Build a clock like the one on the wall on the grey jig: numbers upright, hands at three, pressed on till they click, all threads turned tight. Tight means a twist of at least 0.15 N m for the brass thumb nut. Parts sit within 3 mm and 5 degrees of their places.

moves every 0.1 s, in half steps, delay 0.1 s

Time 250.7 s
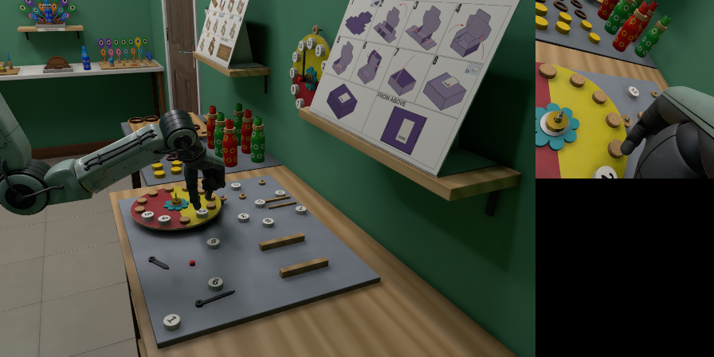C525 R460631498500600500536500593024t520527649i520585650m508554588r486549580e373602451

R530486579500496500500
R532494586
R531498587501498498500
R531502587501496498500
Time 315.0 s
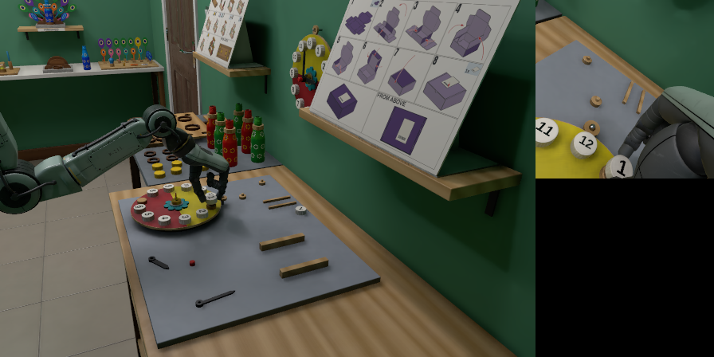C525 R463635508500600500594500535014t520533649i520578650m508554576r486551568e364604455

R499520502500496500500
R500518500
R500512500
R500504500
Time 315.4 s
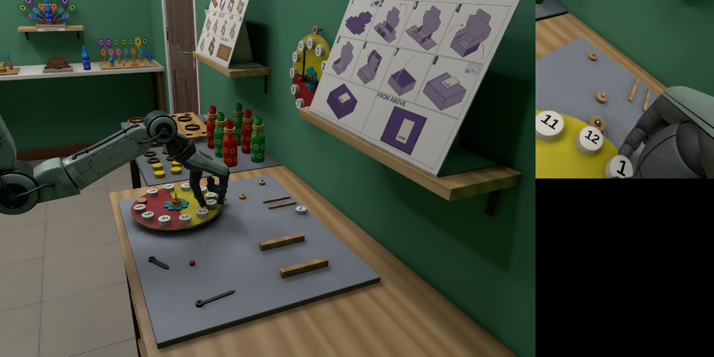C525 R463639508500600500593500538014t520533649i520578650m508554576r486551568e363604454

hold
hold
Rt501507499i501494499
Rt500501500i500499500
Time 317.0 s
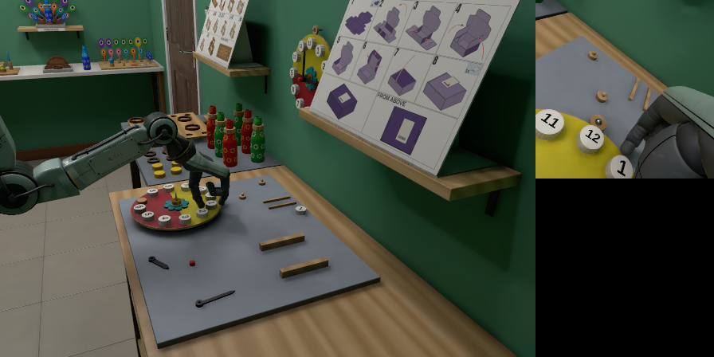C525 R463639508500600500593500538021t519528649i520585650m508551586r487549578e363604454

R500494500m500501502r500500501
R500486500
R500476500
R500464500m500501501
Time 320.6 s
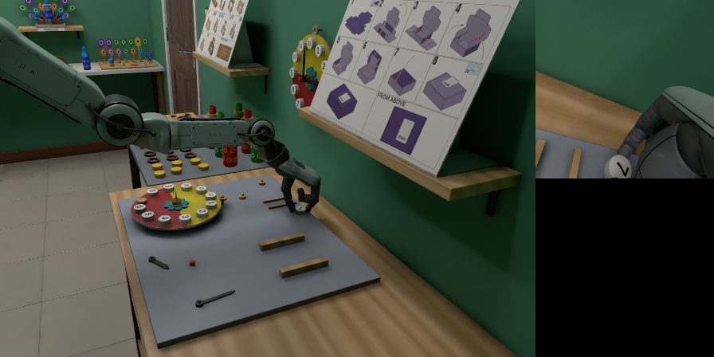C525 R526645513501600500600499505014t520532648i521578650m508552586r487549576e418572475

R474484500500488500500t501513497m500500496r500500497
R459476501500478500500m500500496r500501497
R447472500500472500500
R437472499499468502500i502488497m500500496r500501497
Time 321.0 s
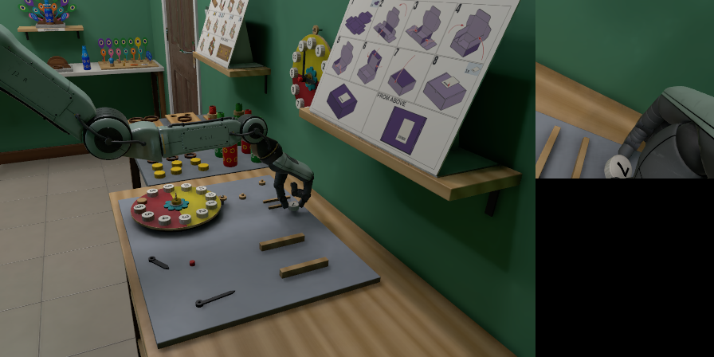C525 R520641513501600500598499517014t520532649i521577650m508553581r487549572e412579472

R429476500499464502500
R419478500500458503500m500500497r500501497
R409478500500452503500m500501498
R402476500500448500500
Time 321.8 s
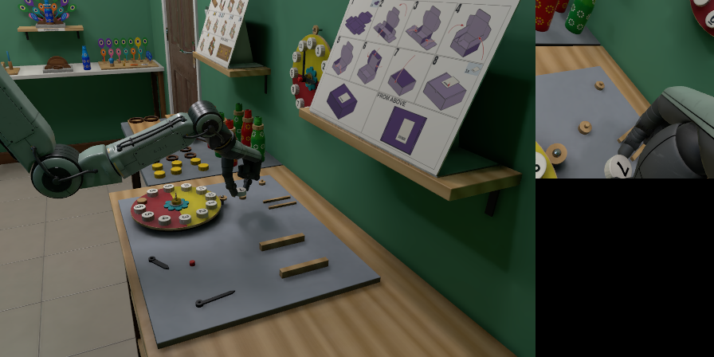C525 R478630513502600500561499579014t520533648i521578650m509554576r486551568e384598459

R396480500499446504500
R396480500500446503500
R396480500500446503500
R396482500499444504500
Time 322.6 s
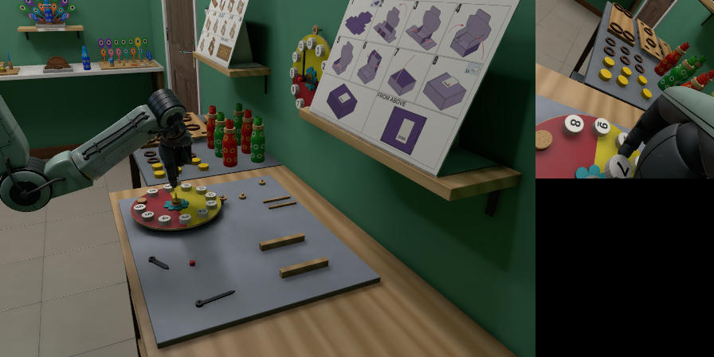C525 R435625513502600500489500599014t520533648i521578650m509554576r486551568e371603455

R413542501498452503500
R423542501500460503500
R442536500500470503500
R462526501500480503500
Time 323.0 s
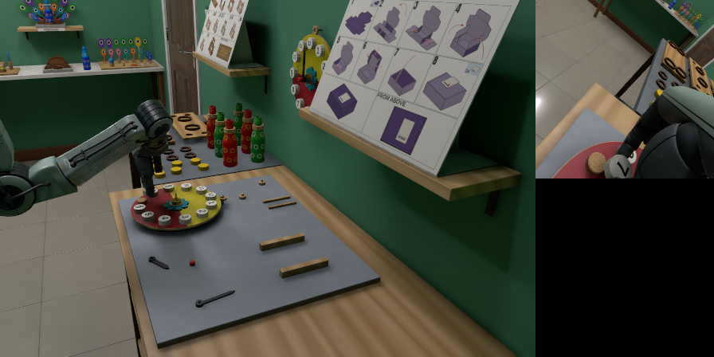C525 R417633514502600500457500590014t520533648i521578650m509554576r486551568e362604453

R483514499
R496504499499498502500
R500500500
hold
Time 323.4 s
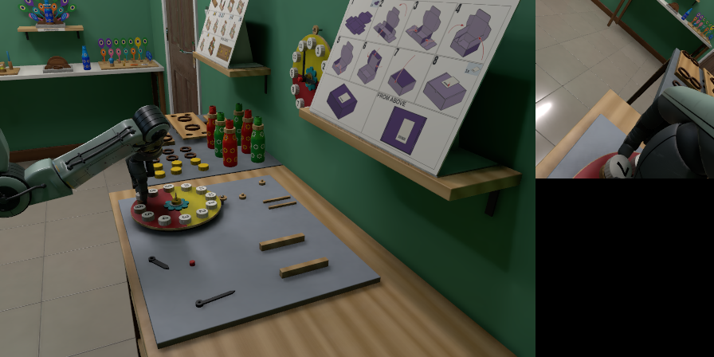C525 R413635514501600500451500587014t520533648i521578650m509554576r486551568e360605452

hold
R500508500500498500500
R500516500
R499518502502498501500
R499518502
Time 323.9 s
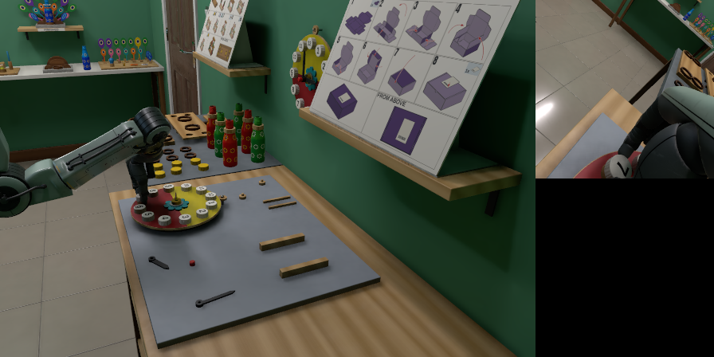C525 R413637514501600500450500587014t519533648i521578650m509554576r486551568e360605452

R500514500
hold
Rt503513497m500501499r500501499
hold
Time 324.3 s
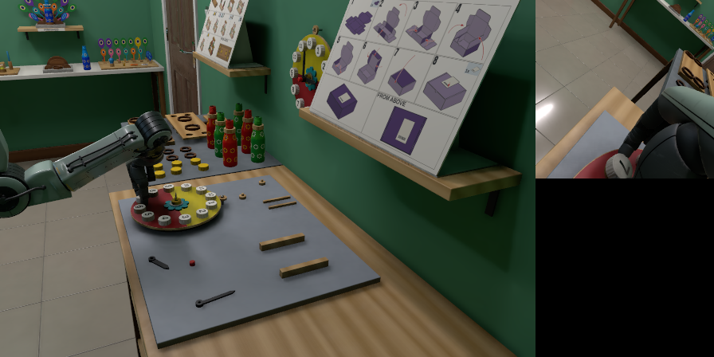C525 R413639514500600500450500587014t519532648i521578650m509554576r486551568e359605452

Rt502511498i501490498
Rt500504499i500496499m500499500
Rt499500500i500501500m500499501r500499501
Rt499500500
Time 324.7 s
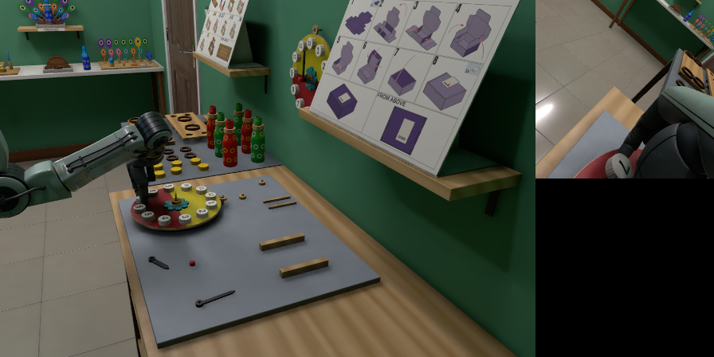C525 R413639514500600500450500587015t520532649i520578650m509554576r486552567e359605452

Rt500499500i500501500
Ri500501500
Rt500498500i500503500
Rt500497500i500504500
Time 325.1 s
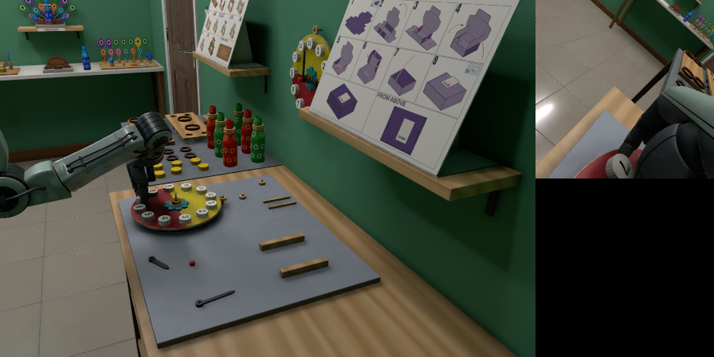C525 R413639514500600500450500587017t519530649i521579650m509553576r486551568e359605452

Rt500496500
hold
hold
Rt500499499
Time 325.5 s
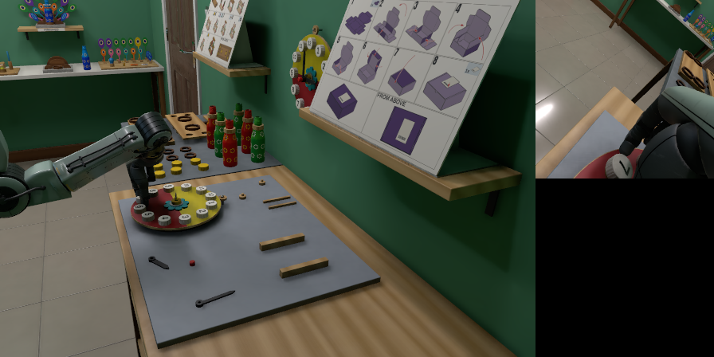C525 R413639514500600500450500587023t519526649i521583650m509554576r486551568e359605452

R500498500i499500500
R500492500t500501500
R500484500m500499504r500499503
R500470500t500502501i500501500m500500507r500499506
R503460500m500500507r500499506
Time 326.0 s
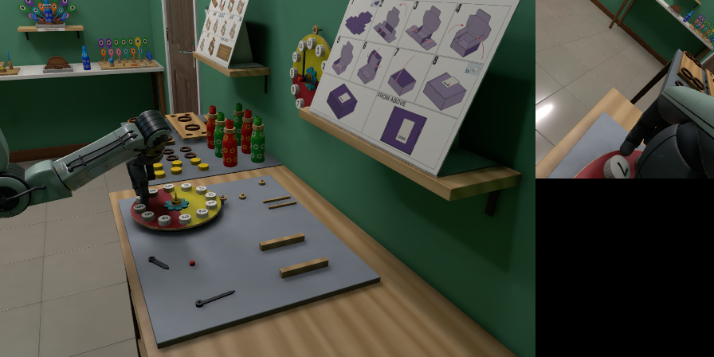C525 R413637514500600501450500587022t519527648i520583650m509553578r487550570e360605453

R522458497500506500500r500499507
R546460496499512502500m499500503r500499506
R569464493499516502500m499500503
R583466491500518500500
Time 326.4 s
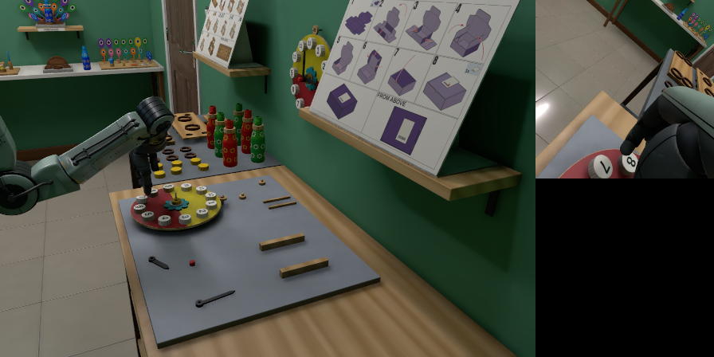C525 R418629513500600500454500589022t519528649i520584650m508553584r487549577e365604454

R587474489500518500500m500500503
R589482490498518499500m500500503
R591492490498516499500
R591500490501512498500m500500502
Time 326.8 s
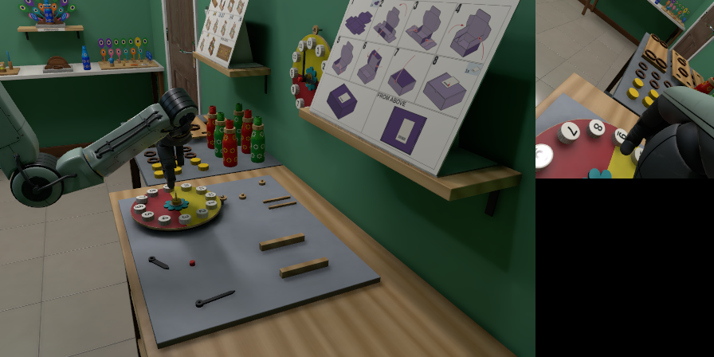C525 R437623511499600500466500594022t519528649i520584650m508553587r487549579e378600457

R583508491501510498500
R570510491
R551512494500502497500
R530512498500502497500
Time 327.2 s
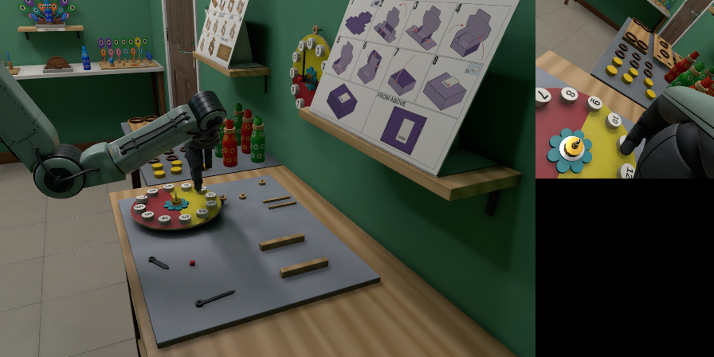C525 R457624508499600501473499596022t519528649i520584650m508552589r487549579e392594458

R511510499
R503502500
R500500500
hold
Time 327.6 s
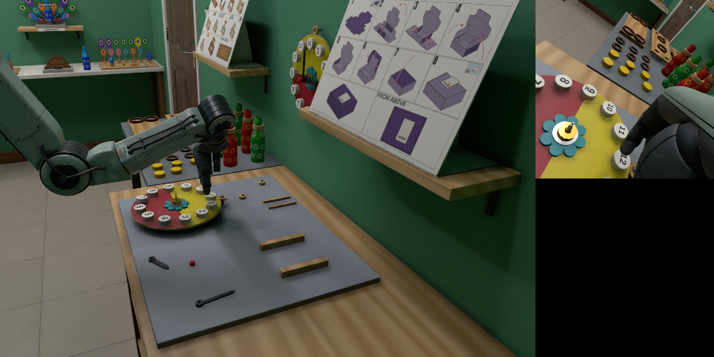C525 R459626508500600500474500597022t519528649i520584650m508552589r487549579e393594458

R498500499
R499492492500504500500
R498484480500510500500
R495482458500520500500
R491486437500530500500
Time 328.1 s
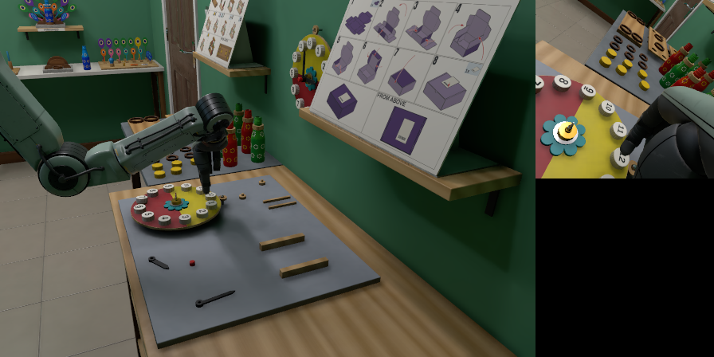C525 R459624506500600500478500597022t519528649i520584650m508552589r487549579e392595457

R490492419500538500500
R488498407499542502500
R489506413499540502500
R492512425497536500500
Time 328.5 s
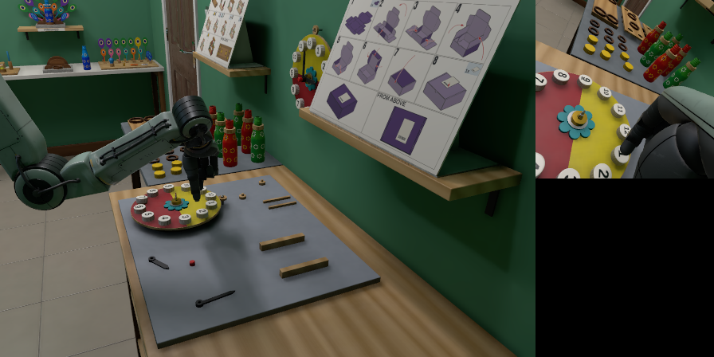C525 R457622489500600501505499600021t519528649i520584650m508552589r487549579e382599450

R495516448497526500500
R496516469500514500500
R498512486500506500500
hold
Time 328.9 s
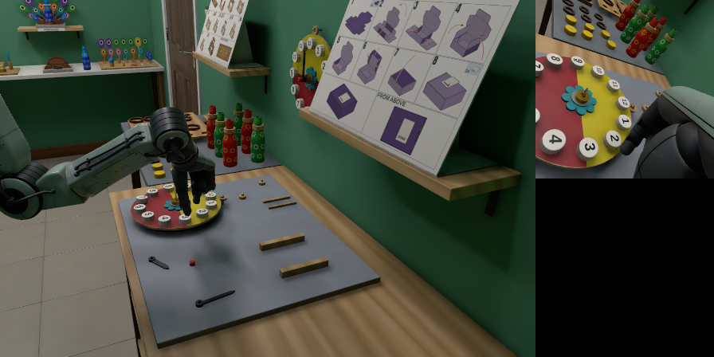C525 R455625477500600501525499597022t519528649i520584650m508552589r487549579e374602446

hold
R500500500
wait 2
R499498502498500499500
hold
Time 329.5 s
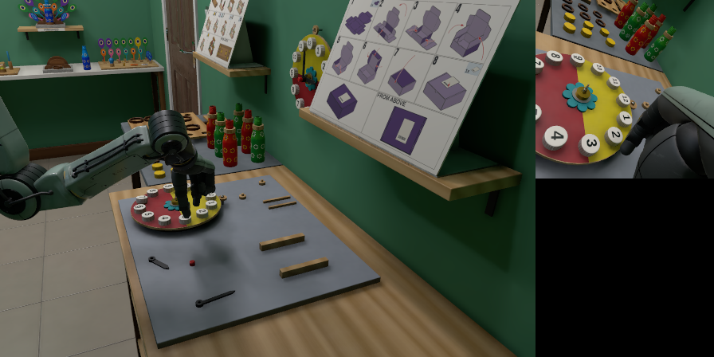C525 R455626476500600500526500597021t519528649i520584650m508552589r487549579e374602446

R500500500
hold
hold
hold
Rt515507500i500509501m500501503r500499501
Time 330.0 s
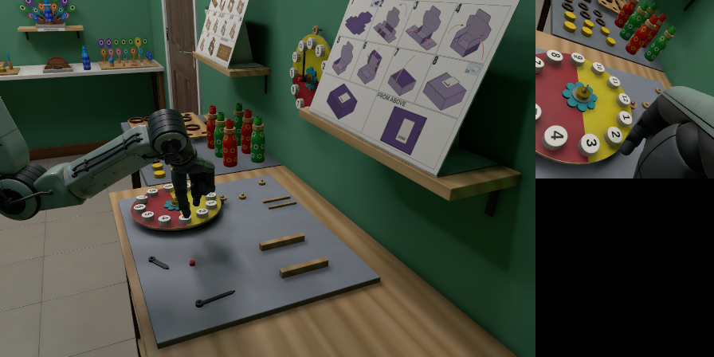C525 R455626476501600500526500597021t519528649i520584650m508552589r487549579e373602446

Rt545527493i501539497m499507531r500497516
Rt561550475i507567482m496554560r497525554
Rt549568456i509569471m499617538r492586559
Rt507573446i508544474m502623503r491622522
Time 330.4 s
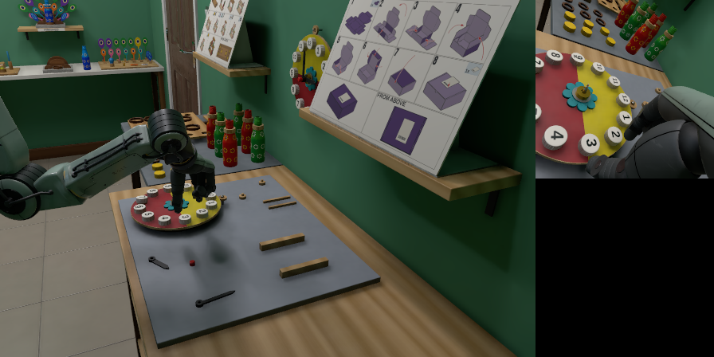C525 R455626476501600500526500597021t561550644i524622648m507559622r486546600e373602446

Rt486552460i508523482m498576479r494603484
Rt486526478i506509491m499518488
Rt496505495i499495506m498495503r500513489
Rt500486510i490459528m498459519r501479515
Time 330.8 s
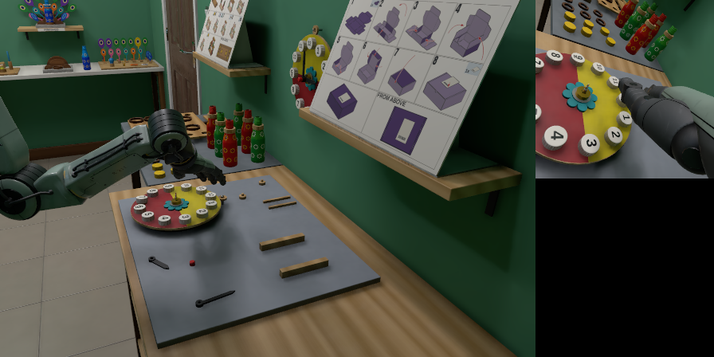C525 R455626476500600500526500597032t571622590i533669619m507676630r478670620e373602446

Rt490468517i489418535m499402505r504417523
Rt475452513i493405522m502389466r508382485
Rt461444497i499426503m503421442r508404444
Rt468460492i501462495m503471453r505455444
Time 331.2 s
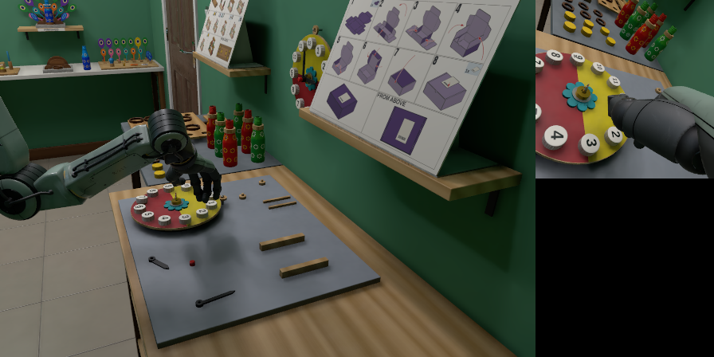C525 R455626476501600500526500597000t555587605i522582654m506565623r483570629e373602446

Rt480476496
Rt491493496m500499495r500499492
R499500502t497498498i500497499r500500494
R491496508502500501500t498499498
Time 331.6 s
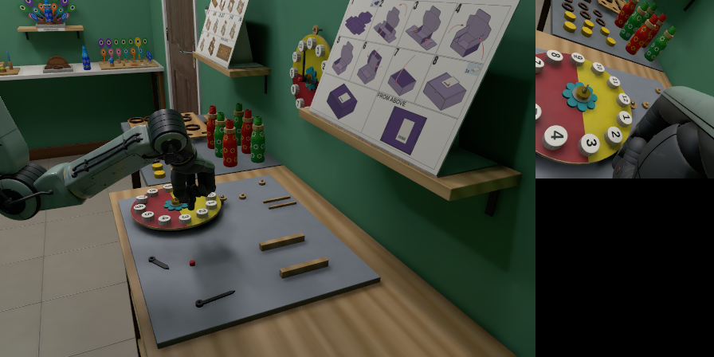C525 R455626476501600500526500597000t529554598i523559649m508552591r486548583e373602446

R481492515504498501500m500500499
R464494527507496501500
R449500539509494502500
R438504551512492501500
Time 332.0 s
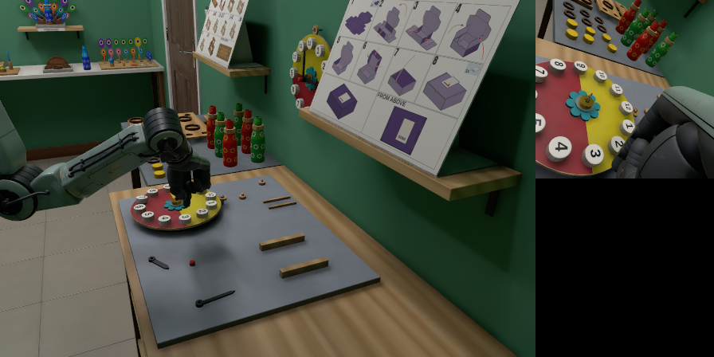C525 R451625480500600503524497597000t527554597i523558649m508552590r486548579e370603446

R430506557514490501500
R426510559514490501500
R426514559514490501500
R428516560516490502500
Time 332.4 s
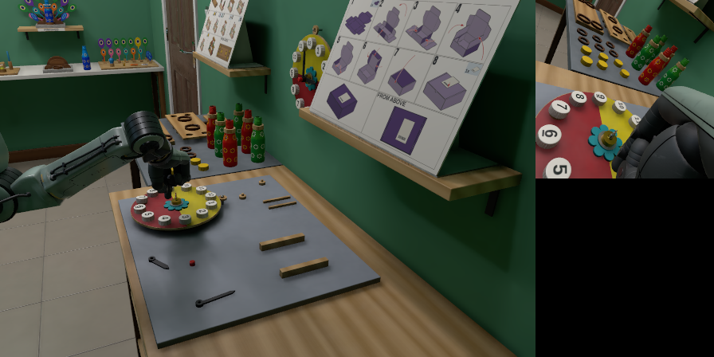C525 R434626494499599513517488598000t527553597i523558649m508552590r486548579e354606447

R429518559516490502500
R436520554513492503500
R444520546512494504500
R460518532510494503500
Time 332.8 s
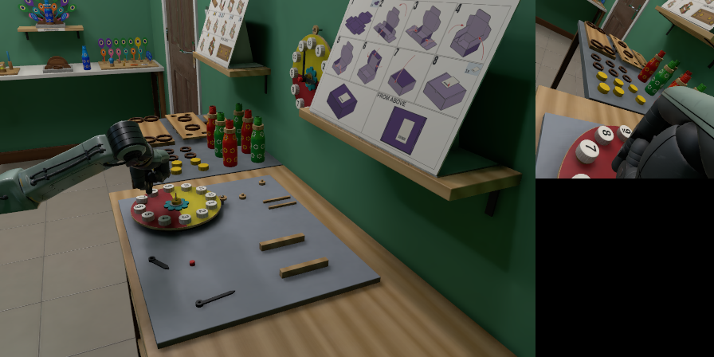C525 R421630506497598521511479597000t527553597i523558649m508552590r486548579e344606445

R475518519
R489510511
R498504503503500500500
R500500500
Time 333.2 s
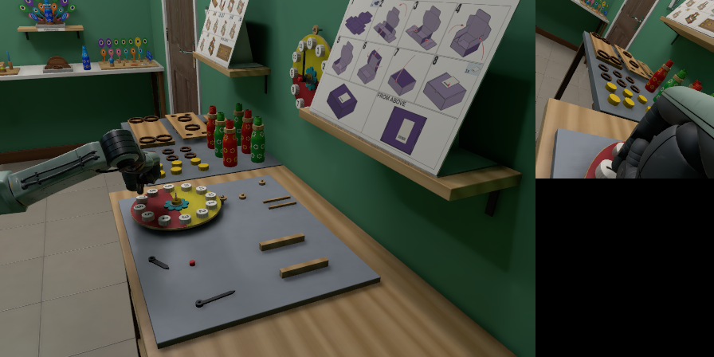C525 R414633511495597525509475597000t527553597i523558649m508552590r486548579e339605444

hold
R500500500
R500506500
R500512500
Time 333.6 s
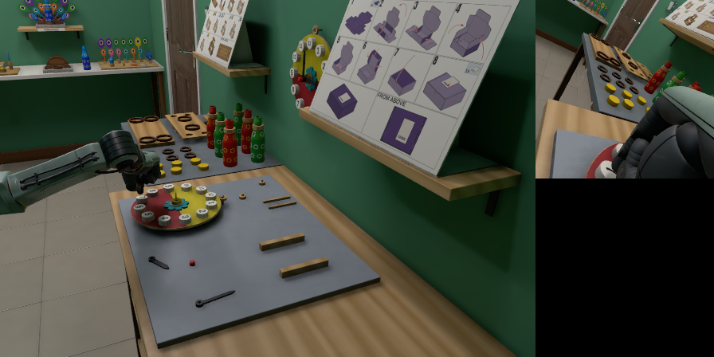C525 R414633511495596526508474596000t527553597i523558649m508552590r486548579e339605444

R500512500
R500510500
R500508500
R500508500
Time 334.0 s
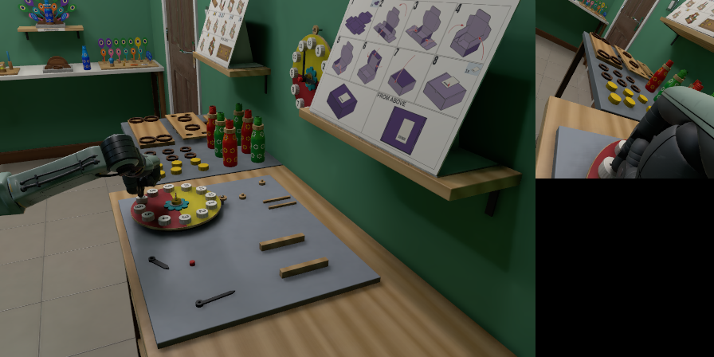C525 R414636511495596526508474596000t527553597i523558649m508552590r486548579e339605444

R501506498
R501506498
Ri500501500
R500504500
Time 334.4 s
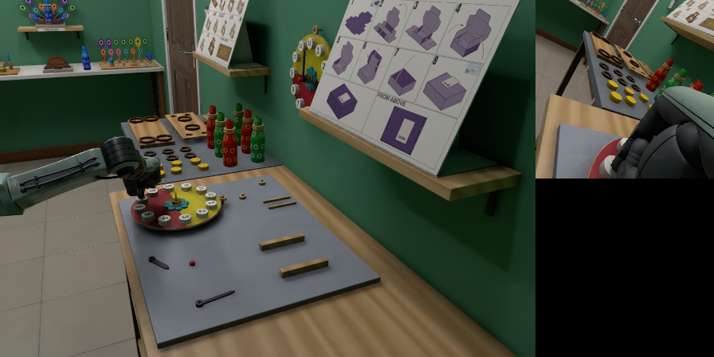C525 R414637511495596527508474596000t527553597i523558649m508552590r486548579e338605444

Ri500501501
Ri499503501
hold
R500496500i500501501
R501488498
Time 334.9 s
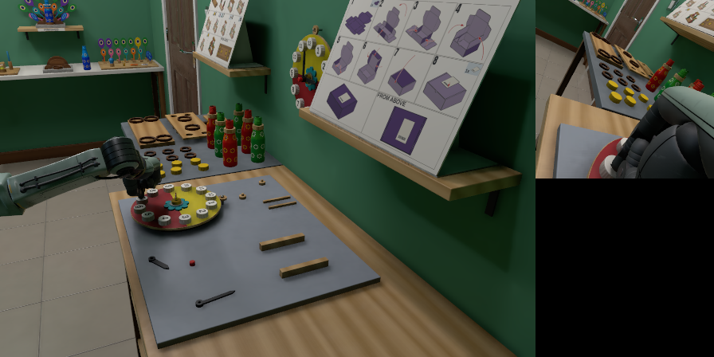C525 R414636511495596526508474596000t527553597i523561650m508552590r486548579e338605444

R505484481i501497499
R508486461
R511494450i500499500
R511506450i499501500
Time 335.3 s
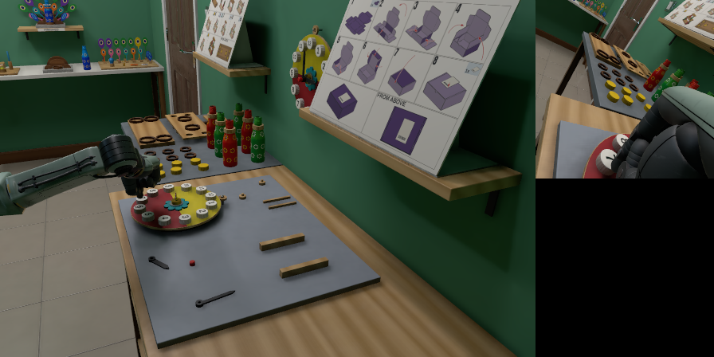C525 R416634504495596527509474596000t527553597i524557649m508552590r486548579e339605445

R507516468499498502500
R503524490
R500530500i500499500
R499534502i500503501
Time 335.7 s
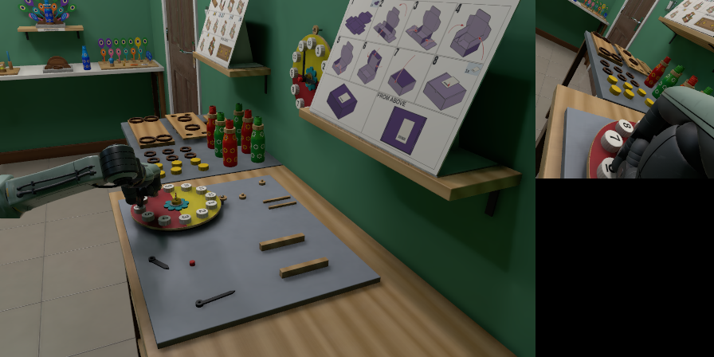C525 R417637500495596527508473596000t527553597i523557649m508552590r486548579e339605445

R498542499i500502501
R499544502i500502501
R499534504i499502501
R499520504i499500500
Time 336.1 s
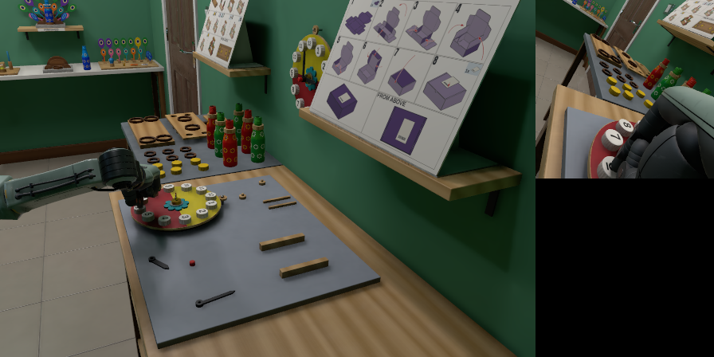C525 R417637499495596528508472596000t527553597i523558649m508552590r486548579e339605445

R499502504
R502486501
R514478485
R529480466
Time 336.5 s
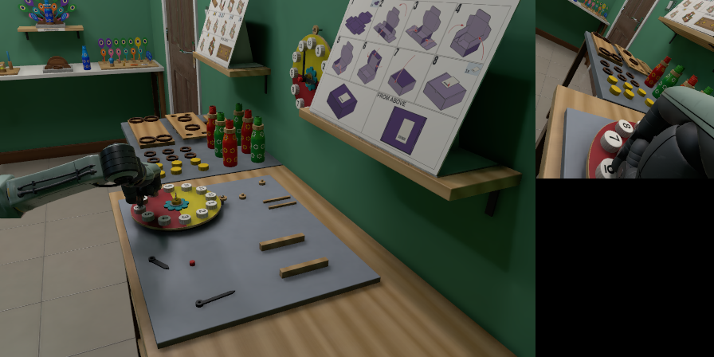C525 R418635498494596526508474596000t527553597i523558649m508552590r486548579e340606445

R534494456
R536506457i500499500
R524516473
R507524491
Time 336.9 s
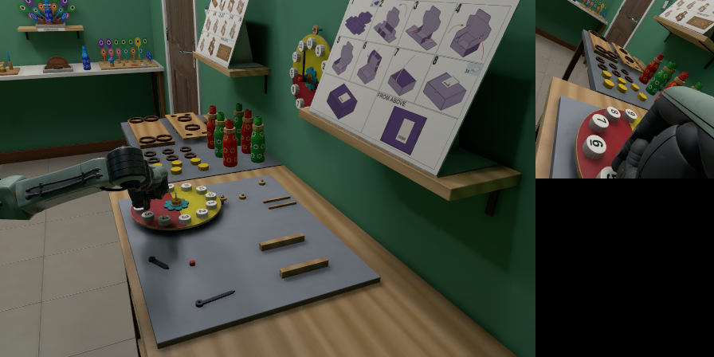C525 R425635490495596527508474596000t527553597i523558649m508552590r486548579e346606446

R498530499
R497534500
R499540502
R499544502
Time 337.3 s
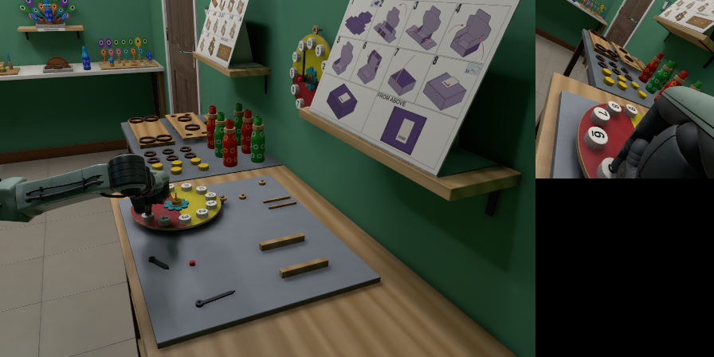C525 R425637490495596528508472596000t527553597i523557649m508552590r486548579e347606446

R499534504
R499520504
R499504504
R500486503
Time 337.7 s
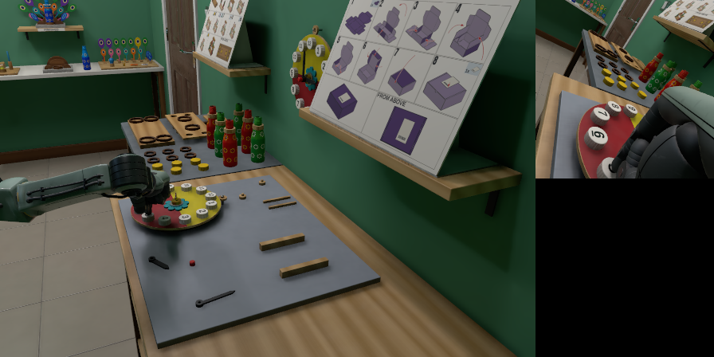C525 R425637490494596527508473596000t527553597i523557649m508552590r486548579e347606446

R518478493
R541480483
R553494480
R553506480
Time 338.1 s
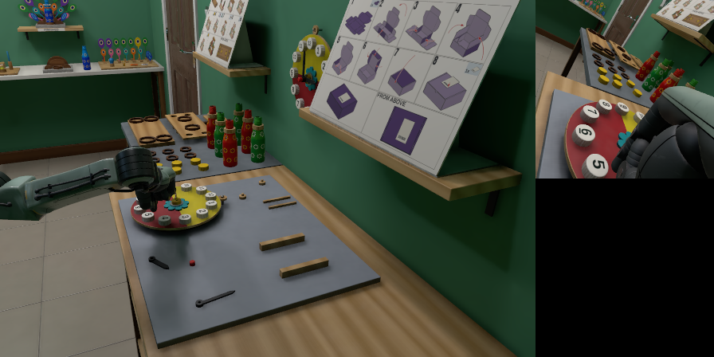C525 R432634487495596526508474596000t527553597i523557649m508552590r486548579e355606446

R534516489
R511524496
R498530499
R498534499
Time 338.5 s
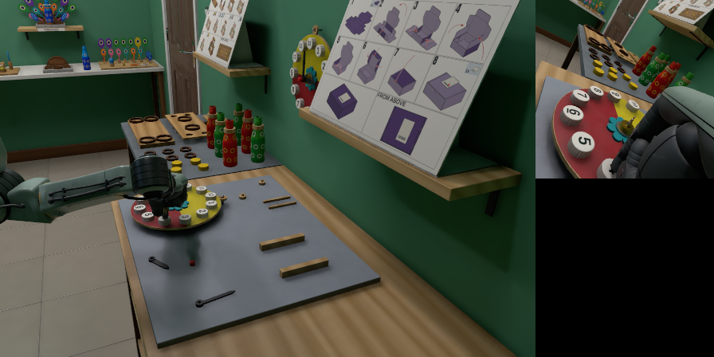C525 R437637485495596527508474596000t527553597i523558649m508552590r486548579e359605445

R497540500
R499544502
R498534503
R498520503
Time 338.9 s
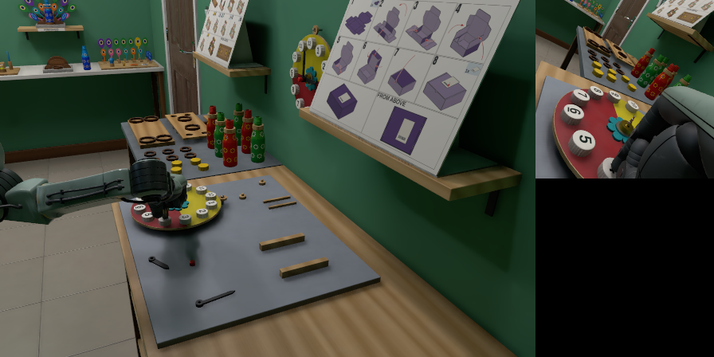C525 R437637485495596528507472596000t527553597i523559649m508552590r486548579e359605445

R499504504
R502486504i500498499
R521478506i500498499
R542480507i500499500
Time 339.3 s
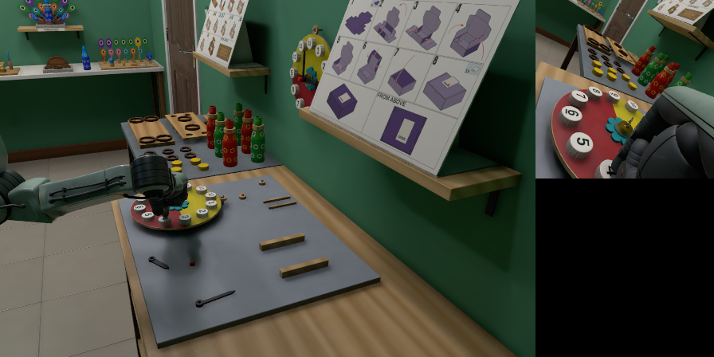C525 R438635485494596526508474596000t527553597i523557649m508552590r486548579e359605445

R554494509
R555506510
R536516505
R512524501i500501500
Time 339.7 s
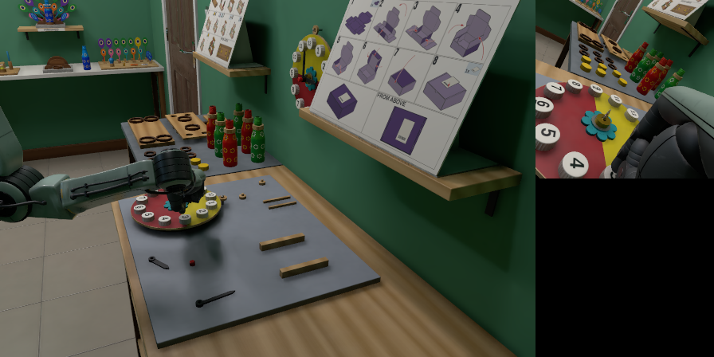C525 R449635487494596526508474596000t527553597i523557649m508552590r486548579e371603445

R498530499
R498534499i500499500
R497542500i500502501
R499546502
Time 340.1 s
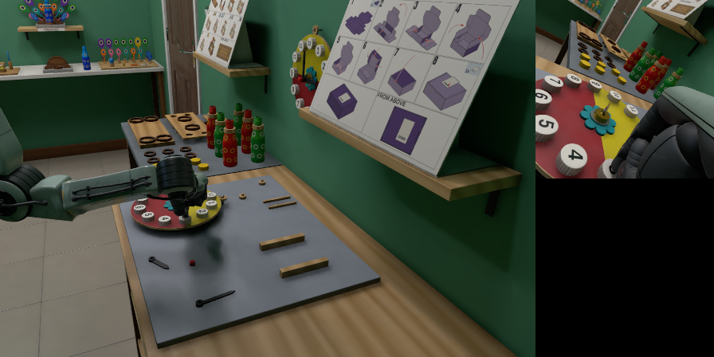C525 R450637487495596528507473596000t527553597i523557649m508552590r486548579e371603445

R499536502i499500500
R498520503i499500500
R496504505
R498486503
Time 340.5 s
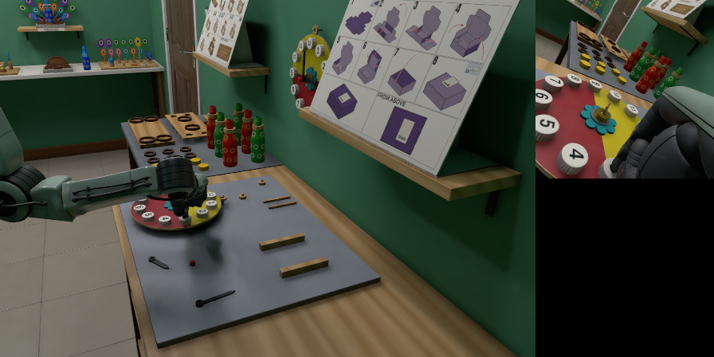C525 R449637487494596527508473596000t527553597i523558649m508552590r486548579e371603445

R499484502
hold
R497496500
hold
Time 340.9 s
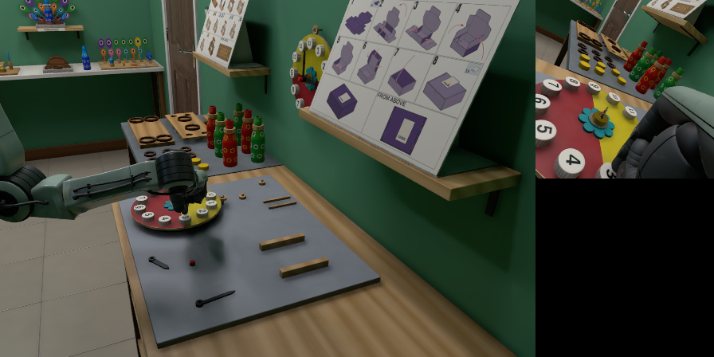C525 R449635487495596526508474596000t527553597i523558649m508552590r486548579e371603445

R503500502
R517496513
R535492527
R544498534
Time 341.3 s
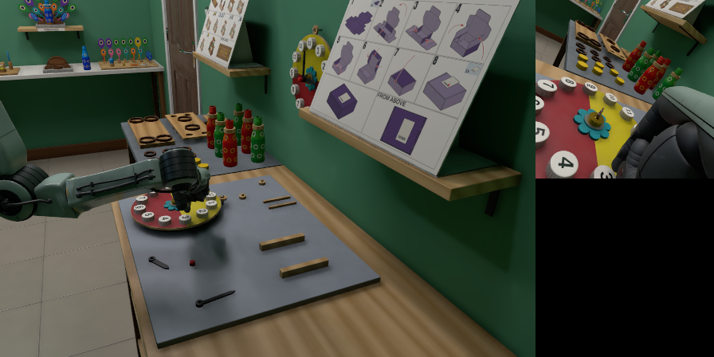C525 R453634490494596526508474596000t527553597i523558649m508552590r486548579e375602446

R544506534
R527516521501502498500
R508524506
R500530500
